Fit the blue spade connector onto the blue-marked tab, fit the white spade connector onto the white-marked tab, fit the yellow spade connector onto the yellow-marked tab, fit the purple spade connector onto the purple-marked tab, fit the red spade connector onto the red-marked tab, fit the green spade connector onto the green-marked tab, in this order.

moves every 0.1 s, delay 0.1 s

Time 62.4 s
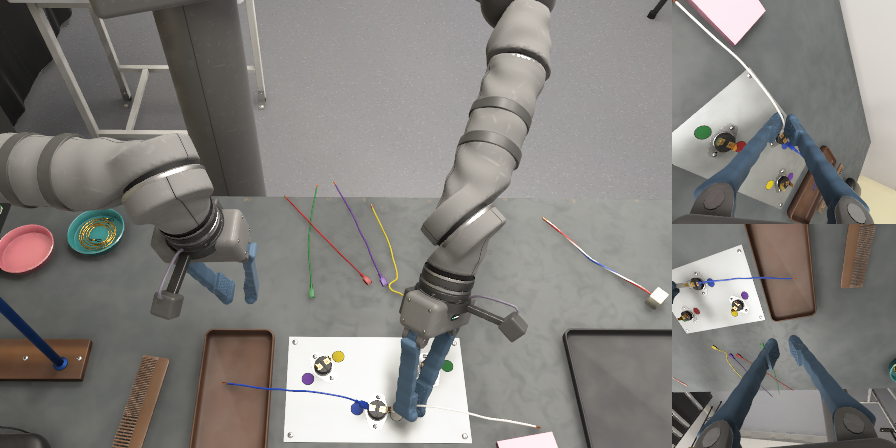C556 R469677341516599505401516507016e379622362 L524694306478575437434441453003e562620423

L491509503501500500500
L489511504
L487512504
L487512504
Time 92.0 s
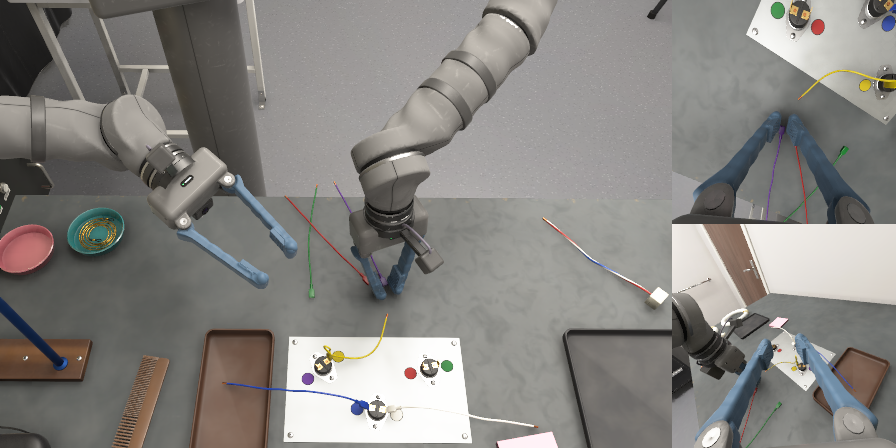C556 R483657339575527440435513425036e359605362 L520702356505599487406500465008e567611426

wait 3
L501503501
hold
hold
L501500501
L501496501
L501486501501498502500
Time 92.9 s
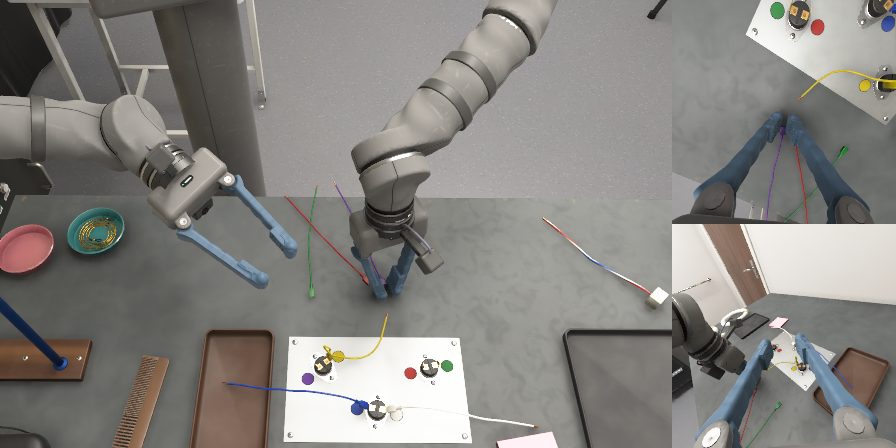C556 R483657339575527440435513425036e359605362 L520702356505599487406500465007e567611426

L502474500501496504500
L503464499502493508500
L504462500503490512500
L506467499504487516500
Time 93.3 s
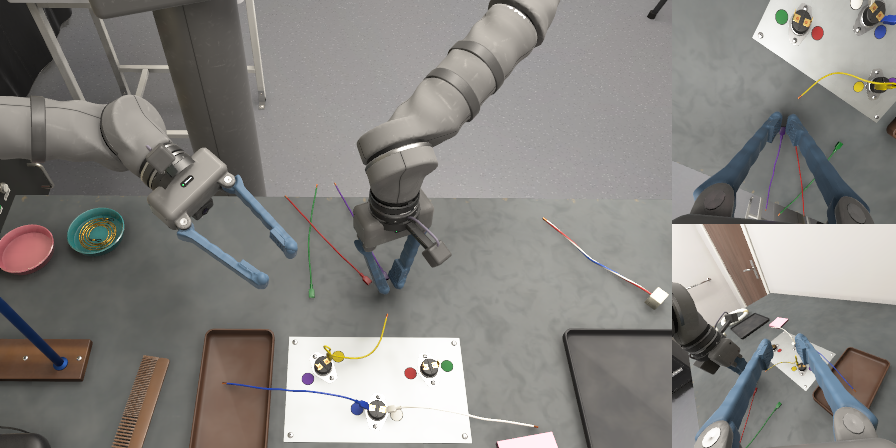C556 R483657339575527440435513425036e359605362 L521697356502599488408497462007e569608427

L506475500505485518500
L507482499506484519500
L507486499506484520500e510500514
L507488499505484520500
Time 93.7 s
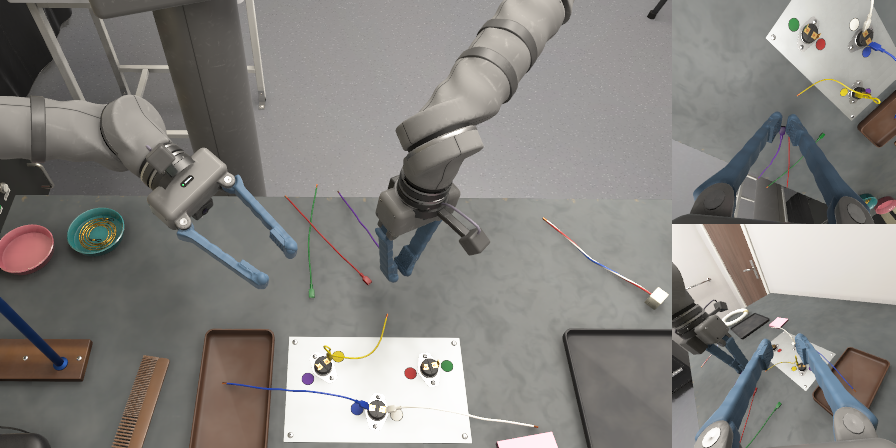C556 R483657339575527440435513425036e359605362 L523688356487599492416484449007e573606432

L507489499505484520500
L507489499505483519500
L507489499505483519500
L507489499505483519500
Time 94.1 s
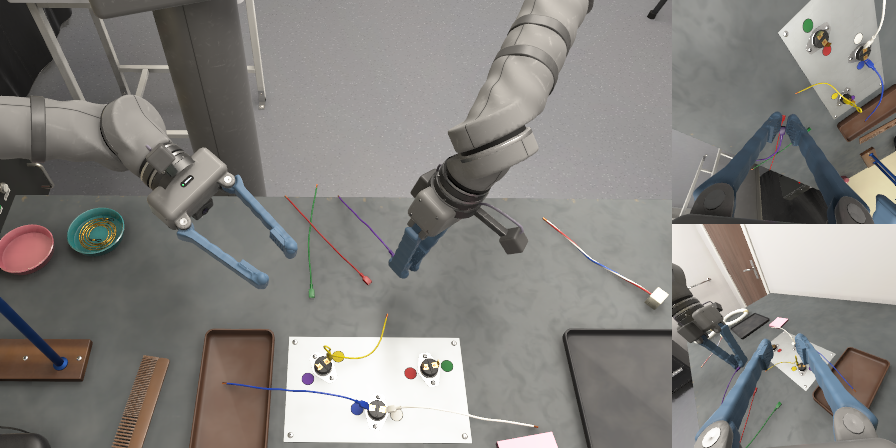C556 R483657339575527440435513425036e359605362 L525684356468595494430472434007e576606436

R501500501 L507488499505484520500
R508501504 L507489499505484520500
R518502510 L507488498505484520500
R534503519 L508488498505484520500
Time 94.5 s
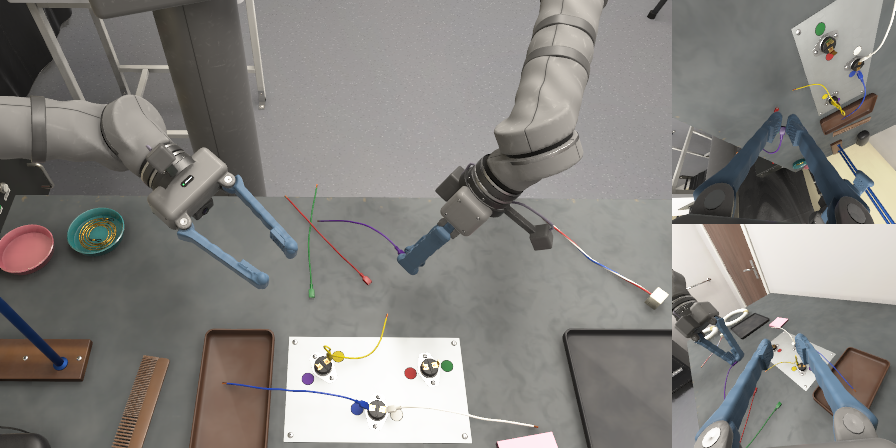C556 R483657339575527440435513425036e360606362 L527681355451587492450464422007e578609441

R548504527e553515492 L508488498505483520500
R558505533e566518494 L508488498505483519500
R564506536e572520498 L508488498505483519500
R566506538e574522503 L508488498505484519500e505515517
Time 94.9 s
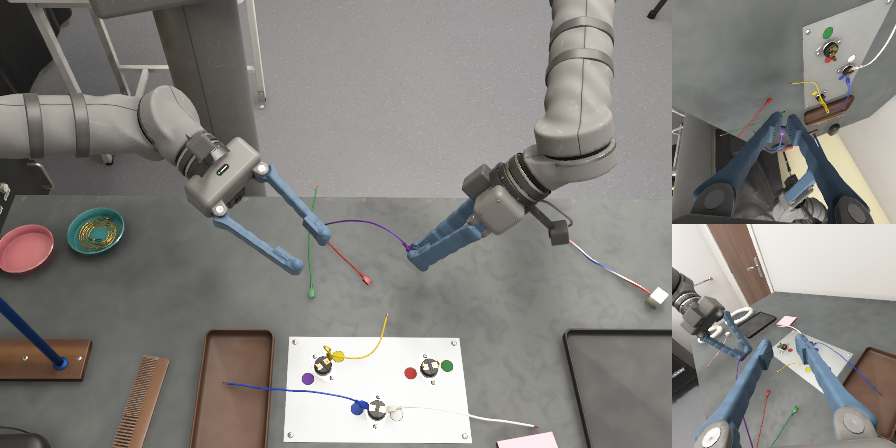C556 R496658346575527440436512425036e373609360 L529677355436575486472460412007e580612445

R565506537e572522507 L508488498505484520500e504520518
R561506530e565518510 L508488498505484520500e503523519
R554506521e555514511 L508489498505484519500e503523519
R541506509e540508509 L507491499504486516500e502520517
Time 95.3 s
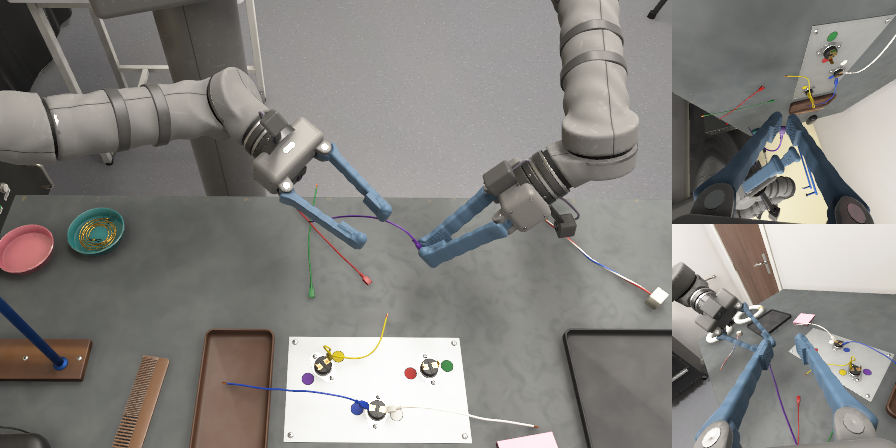C556 R515660356575527440435513425036e395616361 L531673354425562478496462407007e581617450

R528505501 L506493499503490512500e501515514
R515504498 L504495499502494508500
hold
hold
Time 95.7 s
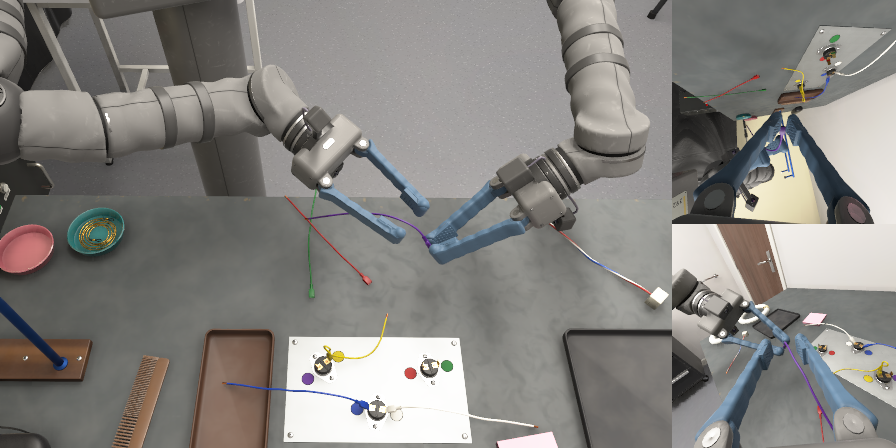C556 R526661358575527440435512425036e405618363 L533671354420552471512467407007e582622455

L500500500
hold
hold
hold
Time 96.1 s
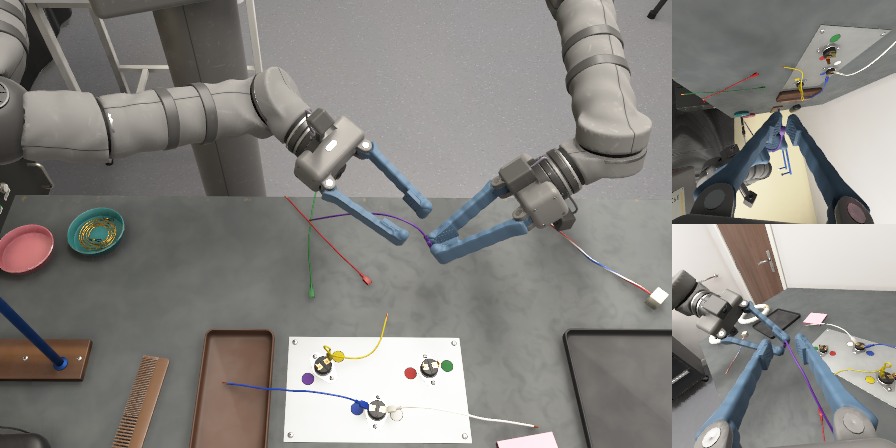C556 R527662358575527440435513425036e406618364 L534671354419551470514467406007e582623455

R503501497501500499500
R507501494502500498500
R511503491
R513503490502501498500
R512504491
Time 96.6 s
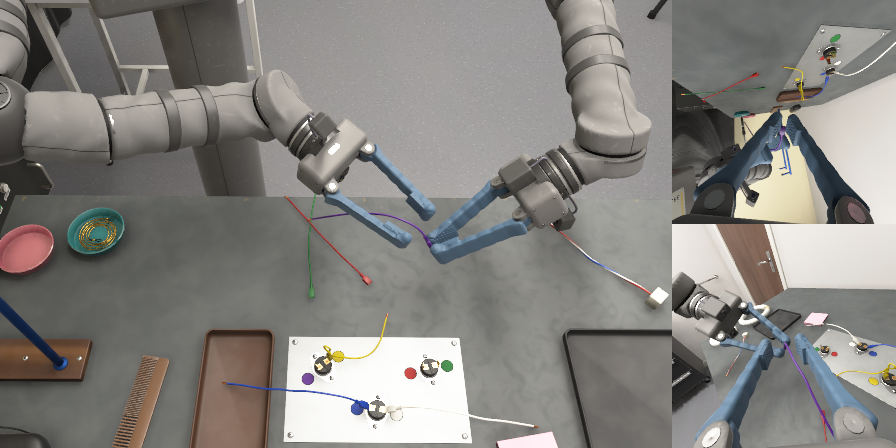C556 R528662356576527440435514425036e406618364 L533671354419551470514467406007e582623455

R509503492
R506502495
R503501497
hold
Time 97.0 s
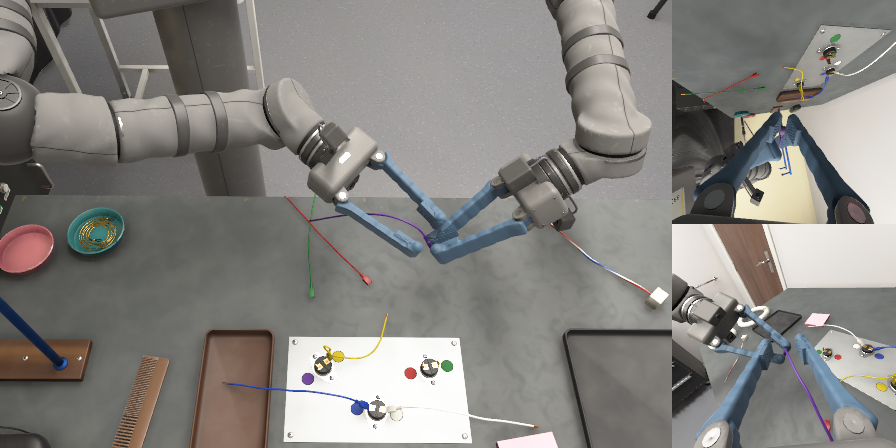C556 R531663354575527440435516426036e409619365 L533671354419551470514467406007e582623455

hold
R500500500500500500464
hold
hold
hold
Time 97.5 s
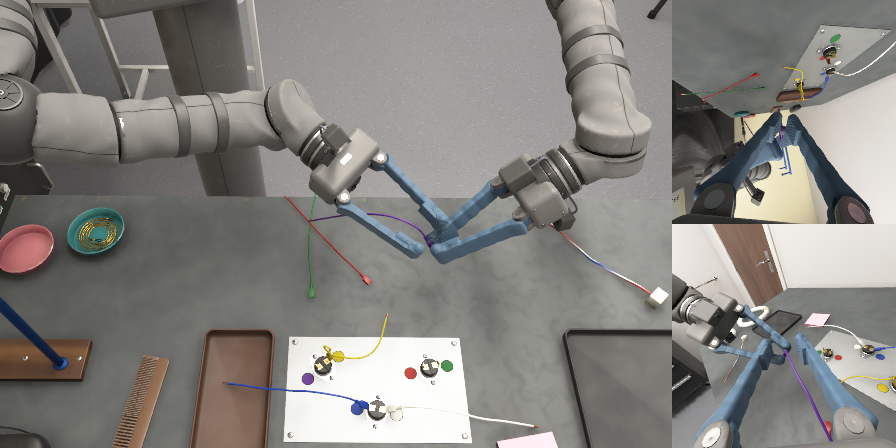C556 R532663354575527440435516426034e409619365 L533671354419551470514467406007e582623455

hold
hold
L500500500500499500500
hold
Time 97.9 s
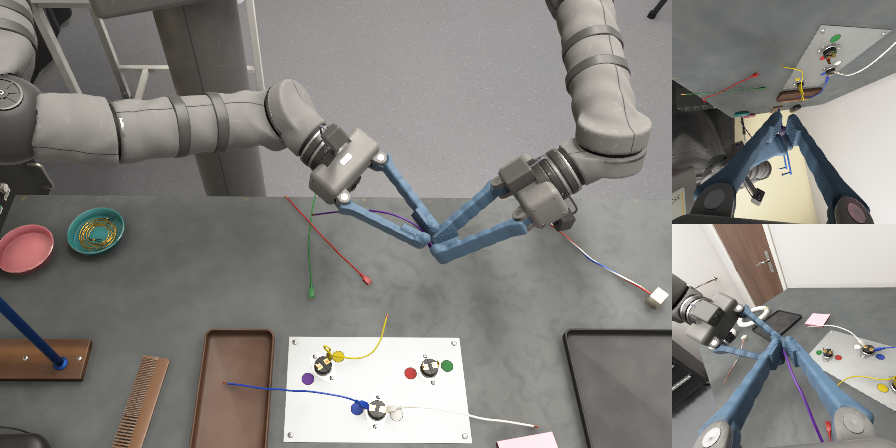C556 R532663354575527440435516426003e409619365 L533671354419551470514467406007e582623455

hold
hold
hold
hold
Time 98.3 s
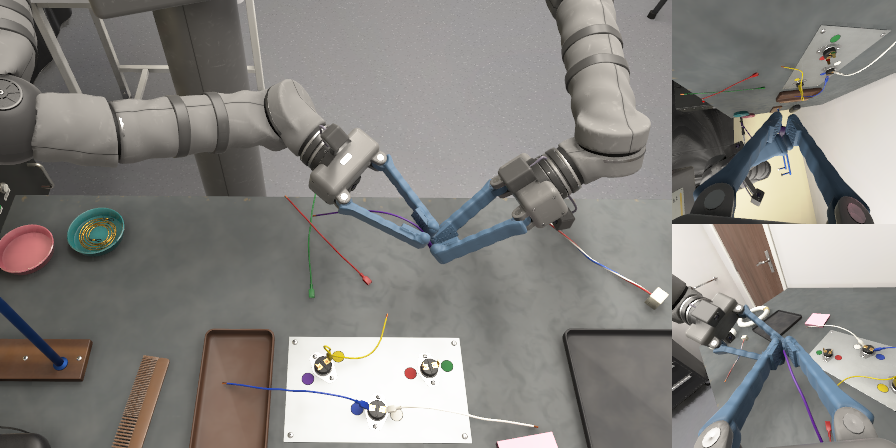C556 R532663354575527440435516426003e409619365 L533671354419551470514467407007e582623455

L500500500500500500510
L500500500500500500508
Le499504500
hold
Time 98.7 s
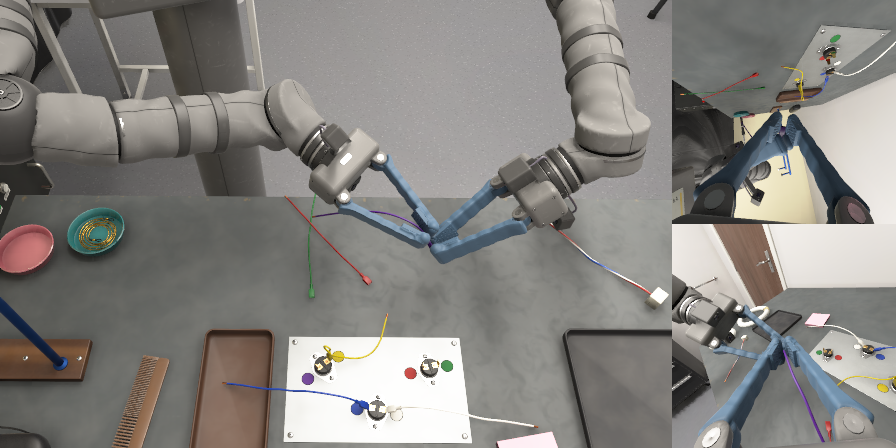C556 R532663354575527440435516426003e409619365 L533671354419551470514467407009e582623455

L500500500
hold
L501499501e499504501
L503498502e499505502
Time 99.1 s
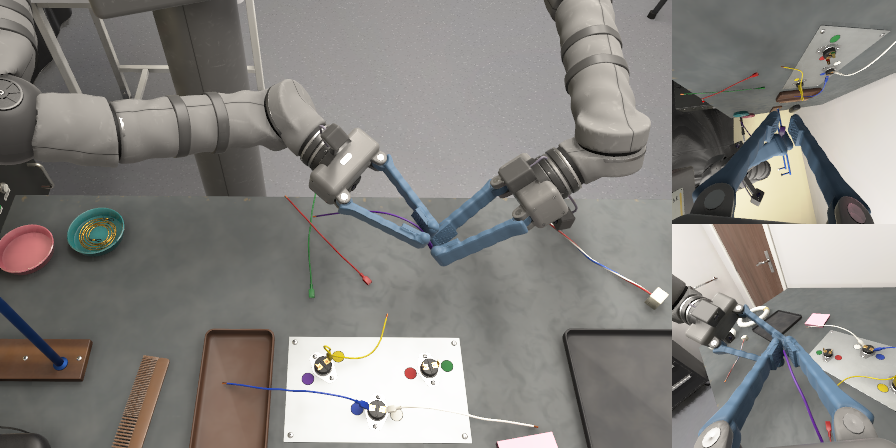C556 R532663354575527440435516426003e409619365 L534671354419551470514467407016e582624456

L507495503e500505503
R496501497500498501500 L512493503499502498500e499503501
R492503492501496504500 L517491503499504495500e499501497
R483507484501493508500 L519491501498508490500e496500490
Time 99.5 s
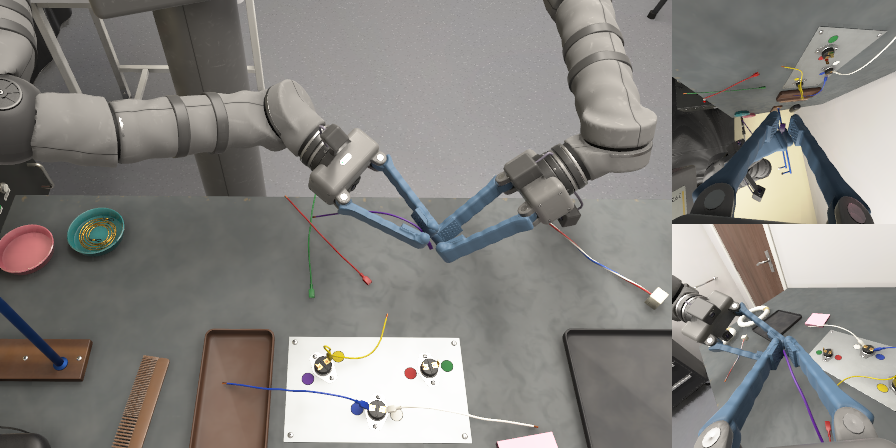C556 R531663353576527440435516425003e409619365 L536669355420551470513467407016e582625456

R474511476503490512500 L518492498497512486500
R466514470503487516500 L517493495496514483500
R461515466504485518500 L517494493495516481500
R458515464505484519500 L517495493495516481500
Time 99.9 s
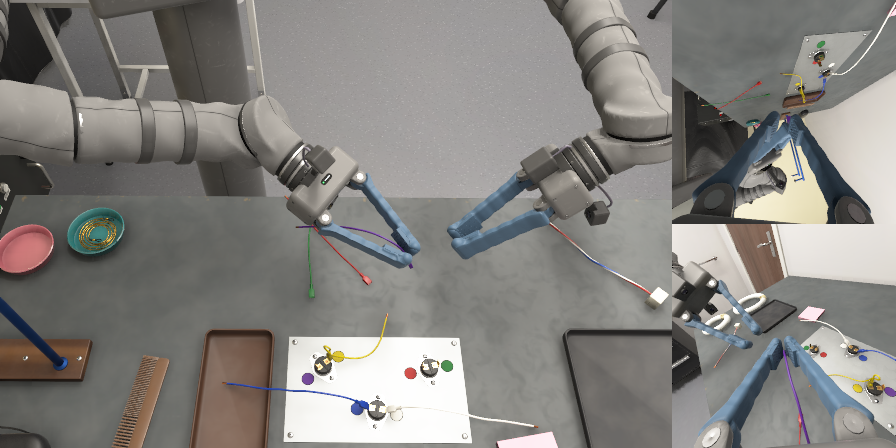C556 R524667347577537449442510419003e401610361 L541667354424561477498463407016e581624452

R457515463505484520500 L517495493495516480500
R457516463505485520500 L517495493495516480500
R458516464505485519500 L517494493495516480500
R460519466504487517500 L517495493495517480500
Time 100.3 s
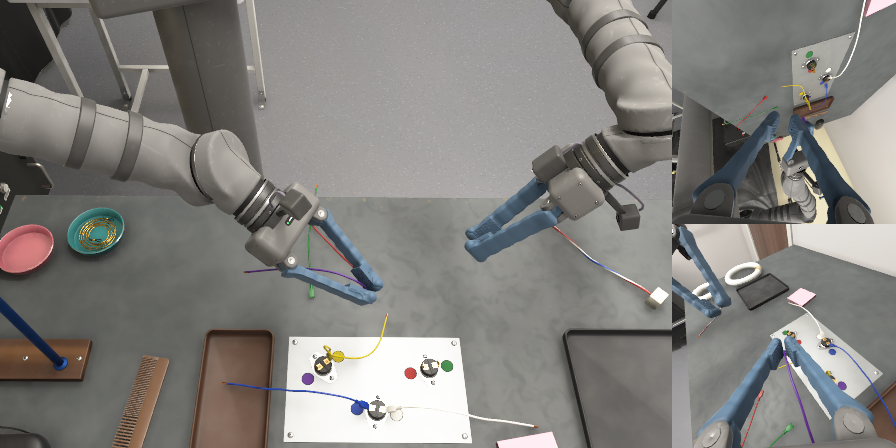C556 R511672336575555464455503411003e393592359 L546665352435575485474460412016e578619445

R463523468504488515500 L518495493495517480500
R468528473503490513500 L517494493495517480500
R473530477502493510500 L518494493495516481500
R481530484501495507500 L515495493496514483500
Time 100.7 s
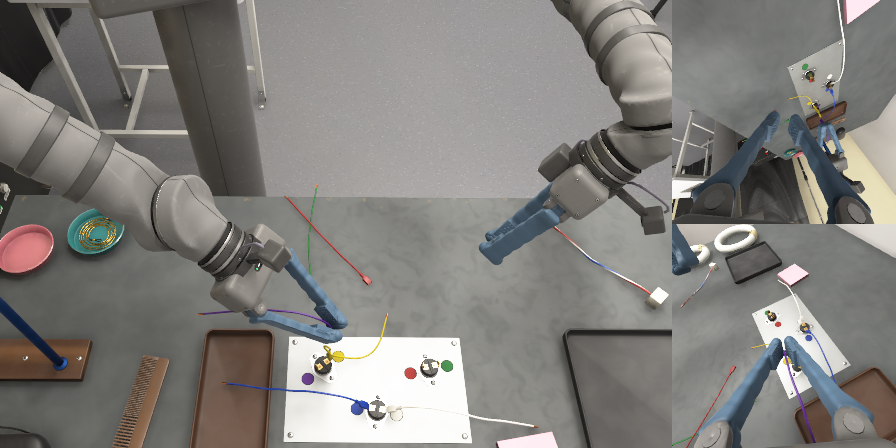C556 R500679326570567476466501406003e393581361 L552663350449586491451463421016e576615439

R488528490 L512496494497511486500
R494524495 L507498496498507491500
R497518498500499501500 L504498498
R499511499
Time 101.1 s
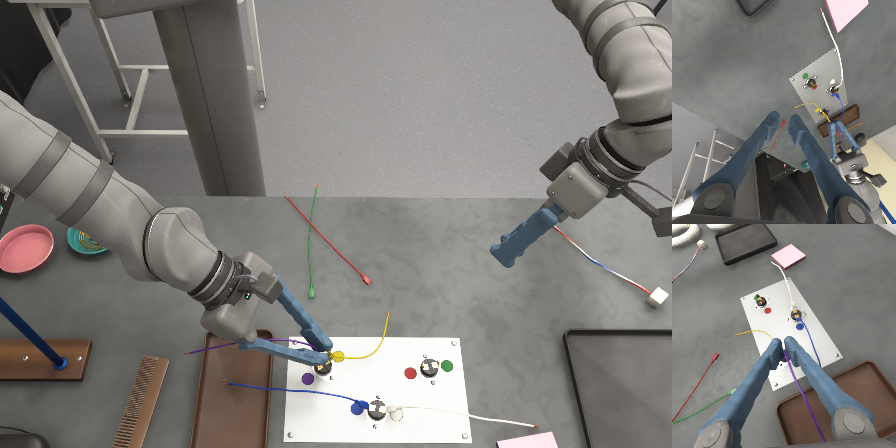C556 R496687323568570478469500405003e395584361 L555662348461592493438468428016e574612435

hold
hold
hold
hold
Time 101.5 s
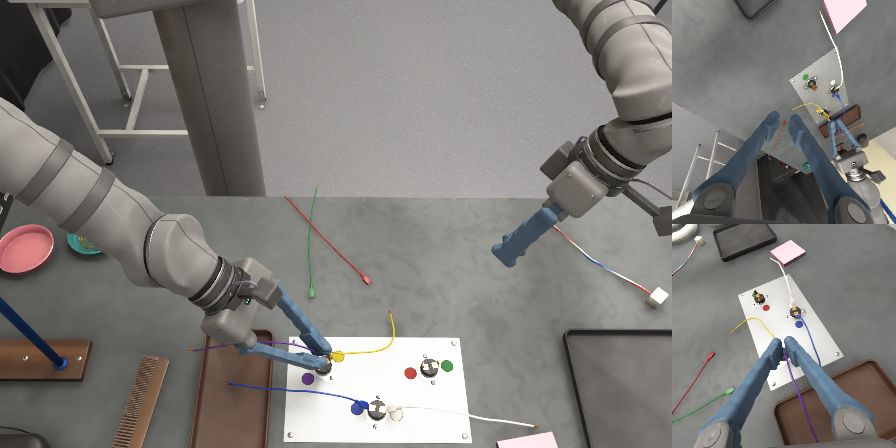C556 R496689323568570478470500405003e395586360 L555662348462592493437469429016e574612435

hold
hold
hold
hold
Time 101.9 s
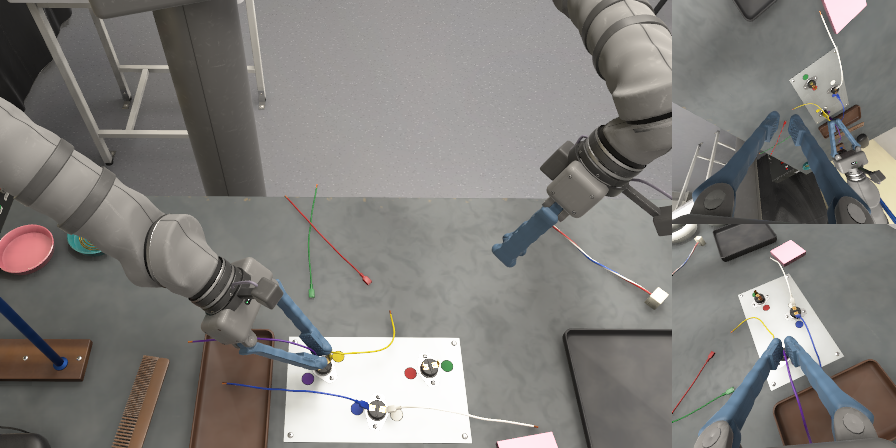C556 R496689323568570478470500405003e395586360 L555662348462592493437469429016e574612435

hold
hold
hold
R500501499499501500500
R500501498499501499500
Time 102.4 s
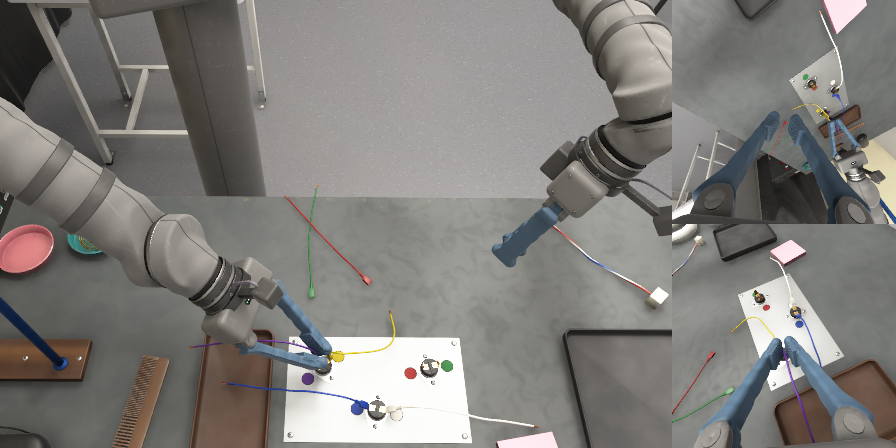C556 R496689323568570478470500405003e395587360 L555662348462592493437469429016e574612435

R500502499
R500502499499500499500
R500502500
R500502500
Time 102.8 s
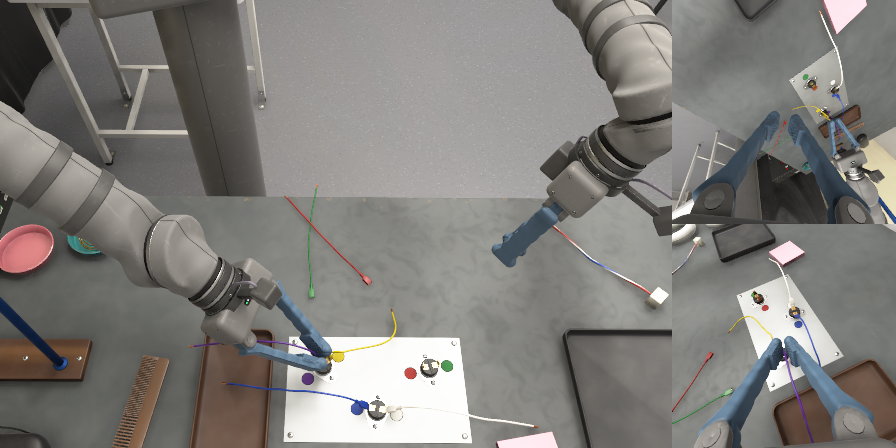C556 R496690323568570477469499405003e394588360 L555662348462592493437469429016e574612435

R500503500
R500505500
R500506500
R500508500
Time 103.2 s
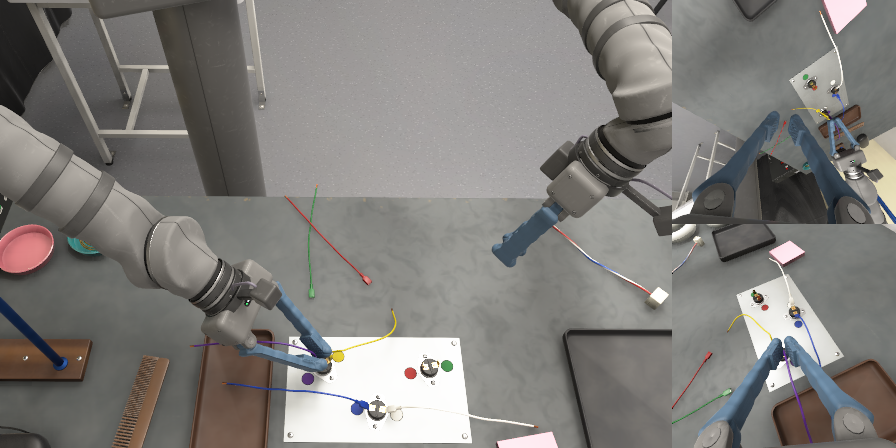C556 R496690322568569477469499405003e394589360 L555662348462592493437469429016e574612435

R499510500
R499513501
R498516501
R498519501
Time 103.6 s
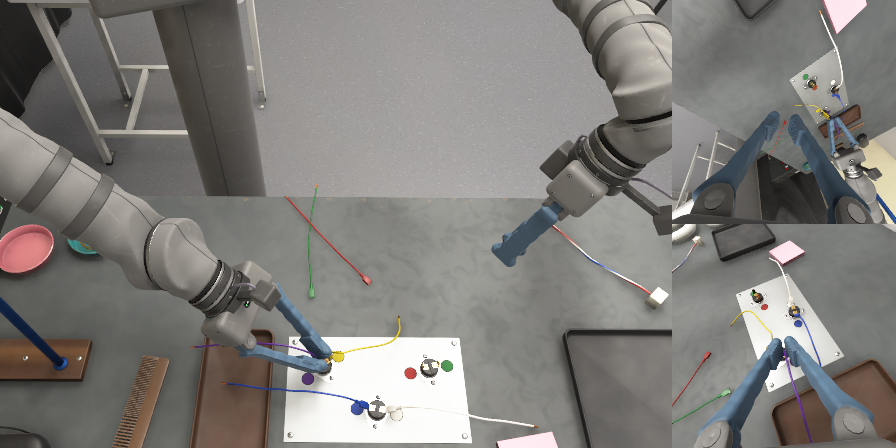C556 R496691322569569477469499405003e393590360 L555662348462592493437469429016e574612435

hold
hold
hold
hold
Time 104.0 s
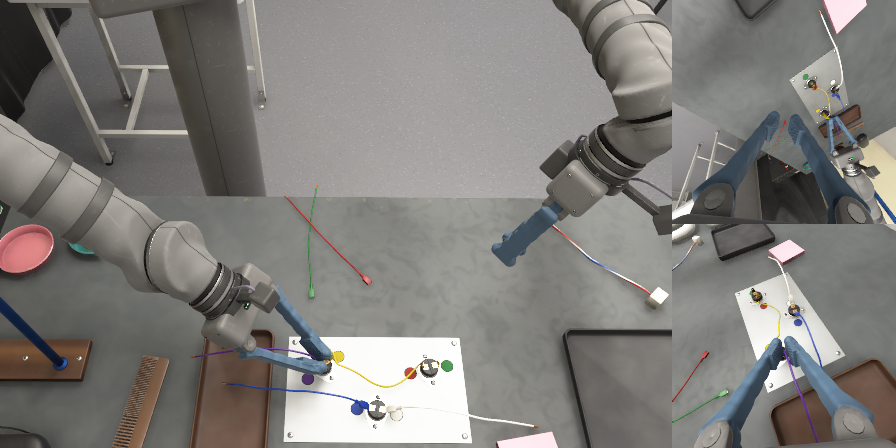C556 R496692322569568477469499405003e393592359 L555662348462592493437469429016e574612435

hold
R498515501
hold
R499511501
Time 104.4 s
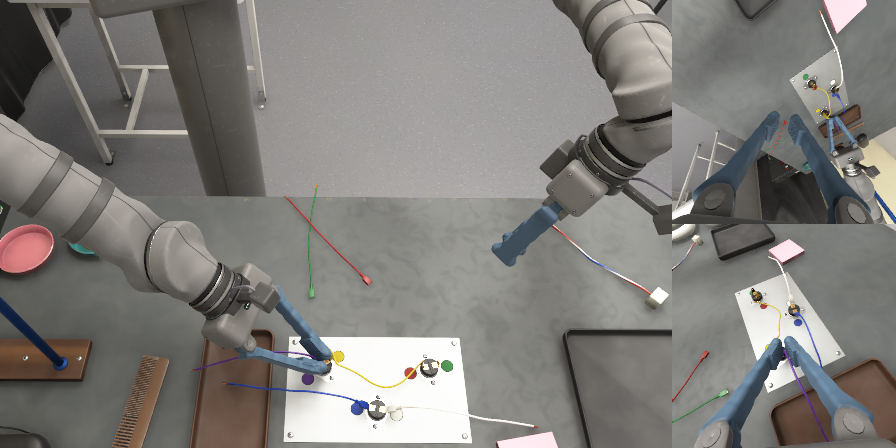C556 R496692322569568477469498405003e393592359 L555662348462592493437469429016e574612435

R499506501
R500502501
R501500501
R501499501
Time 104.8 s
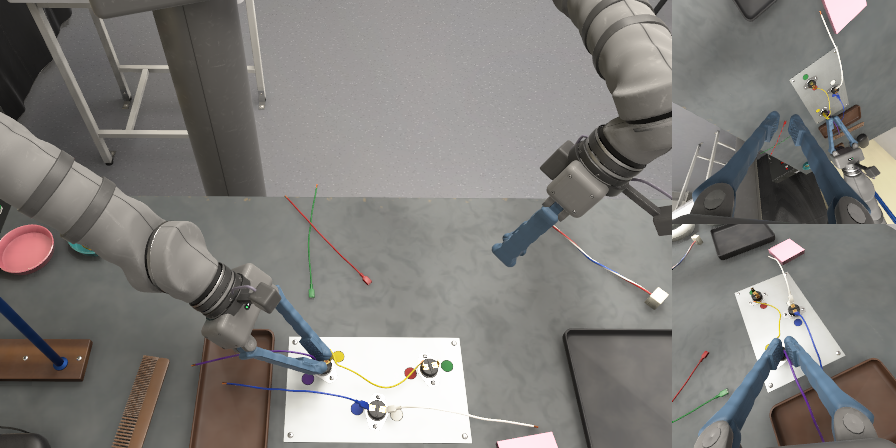C556 R496692322569569477469499405003e393591360 L555662348462592493437469429016e574612435

R501498501
hold
hold
hold
R500498501500500500510
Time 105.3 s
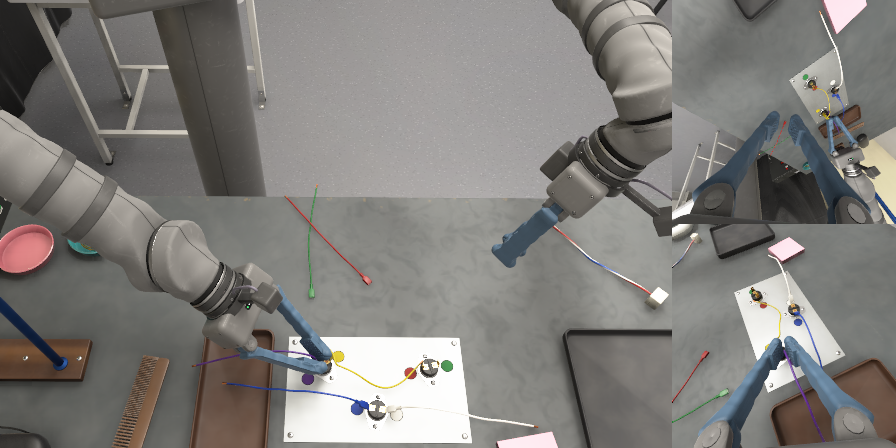C556 R496692322568570477469499405003e394590360 L555662348462592493437469429016e574612435

R500498501500500500504
hold
R500499501
R500499503
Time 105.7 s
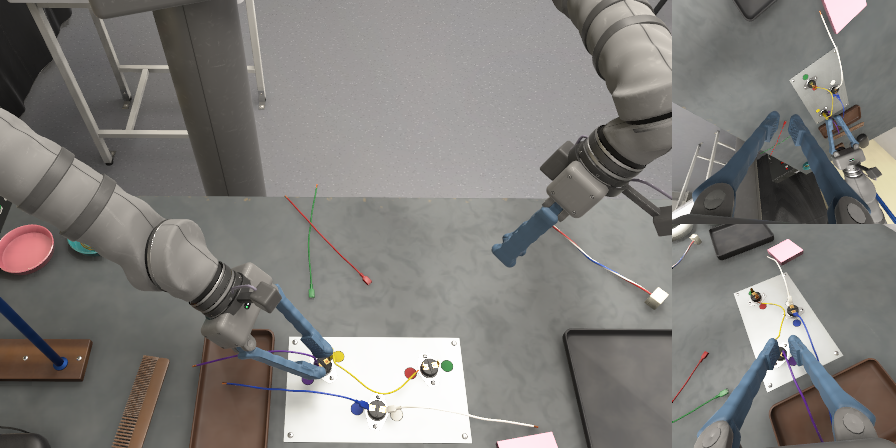C556 R496692322568569476469498405013e394590360 L555662348462592493437469429016e574612435

R497496503
R492490504
R486481506
R483474506
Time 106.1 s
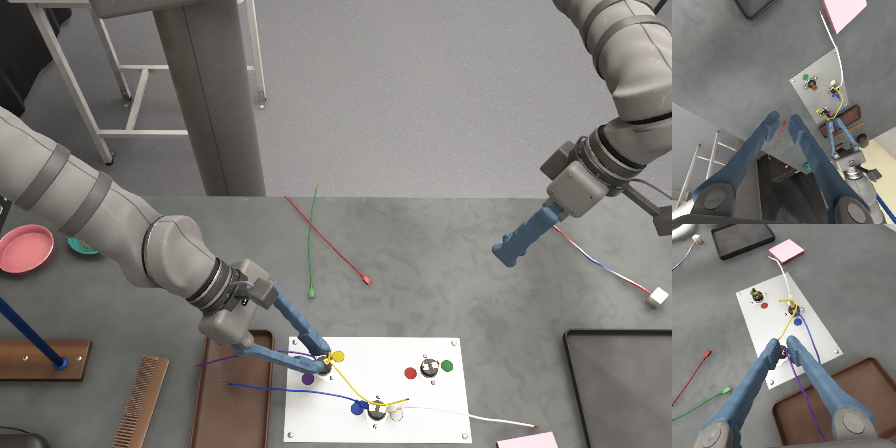C556 R495691324568570477469499405010e393589360 L556662348462592493437469429016e574612435

R481469502
R499502501
hold
hold
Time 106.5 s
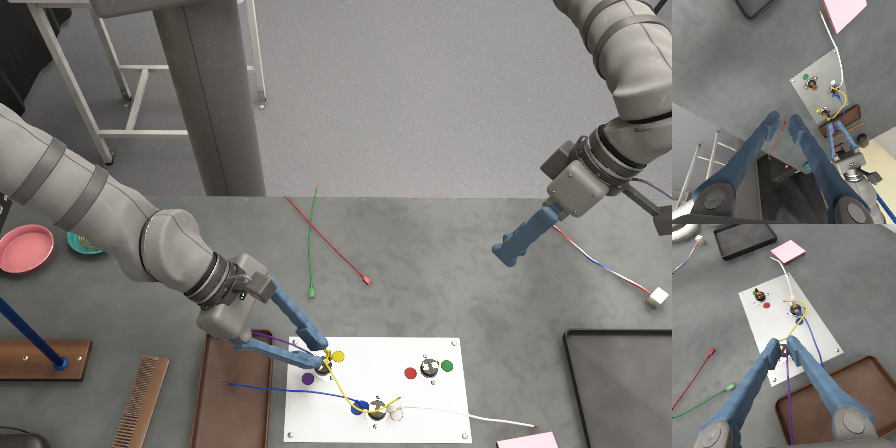C556 R494689324568570477469498405010e392587360 L555662348462592493437469429016e574612435

hold
hold
hold
hold
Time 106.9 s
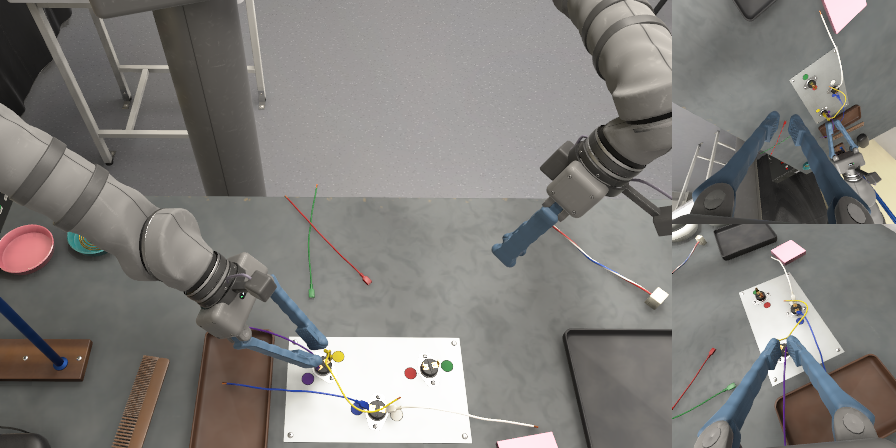C556 R494690324568570477469498405010e392587360 L555662348462592493437469429016e574612435

hold
R497494499
R496485500
R493471500500500500500
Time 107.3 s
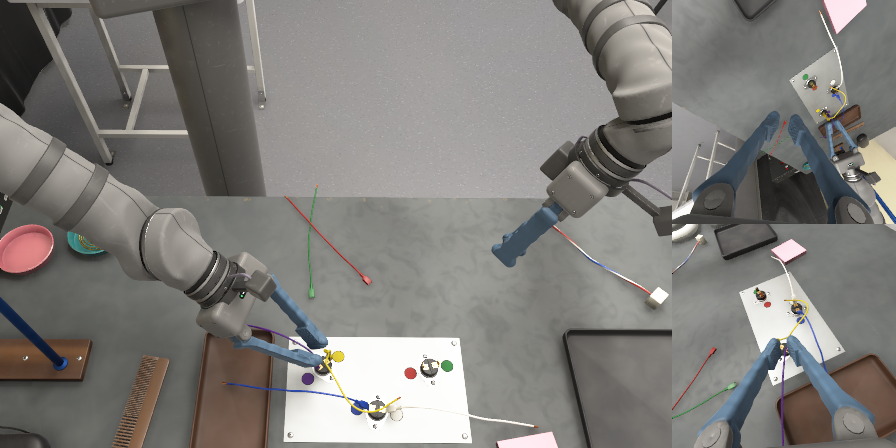C556 R494690325568570477470499405010e392587360 L555662348462592493437469429016e574612435

R490460500
R499501500
hold
hold
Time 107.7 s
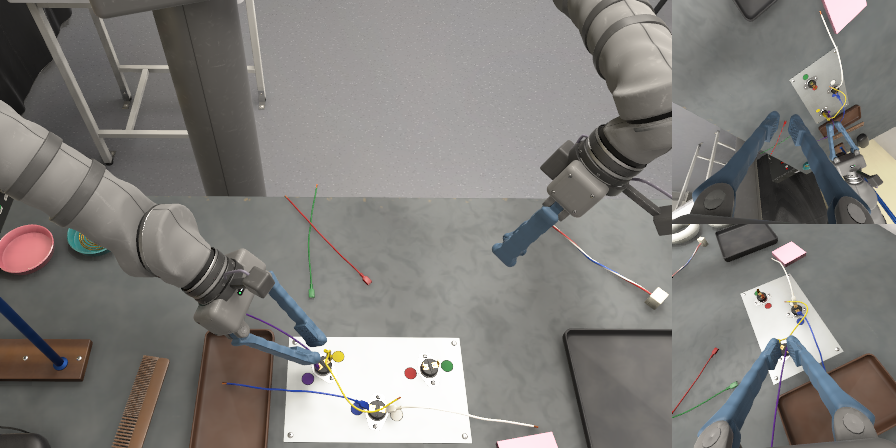C556 R494688325568570477469499405010e392586360 L556662348462592493437469429016e574612435

hold
hold
R500501500
R501503504501500499500
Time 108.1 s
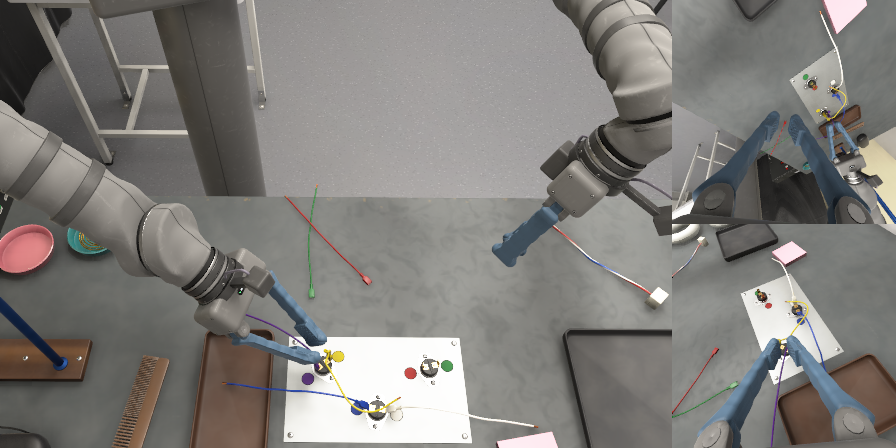C556 R494688325568570477470499405010e392586360 L555662348462592493437469429016e574612435

R504506512502499498500
R507509524503498496500
R511511537505497494500
R516511549506496491500
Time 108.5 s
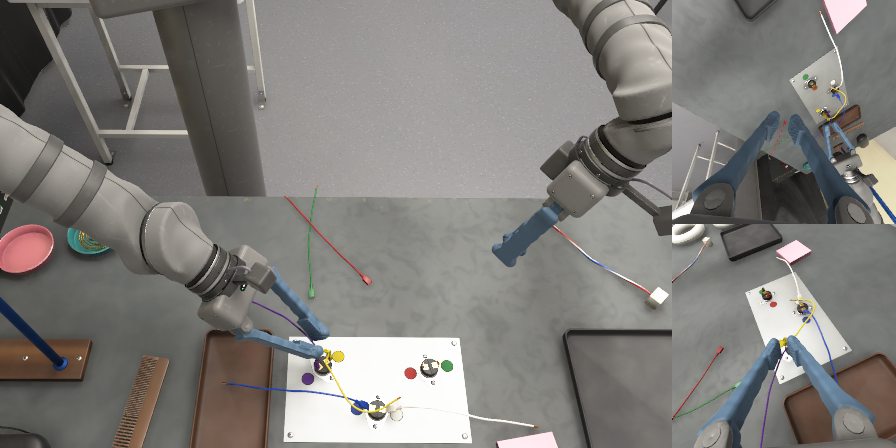C556 R495690329570569479470501405010e391588360 L555662348462592493437469429016e574612435

R519506558507496488500
R519499560507497485500 L500500500
R517490558506498483500e460563504
R513479552504500481500e454568509
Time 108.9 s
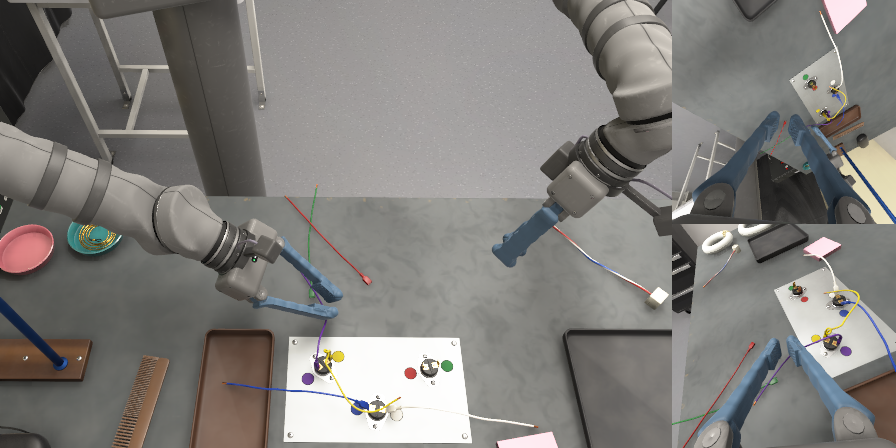C556 R501692346578561486475511404010e384600359 L555662348462592493437469429016e574612435

R506470542502503480500e450570515
R498461529500506479500e446568521
R488456515497509480500e444565527
R479452502495511481500e444560532
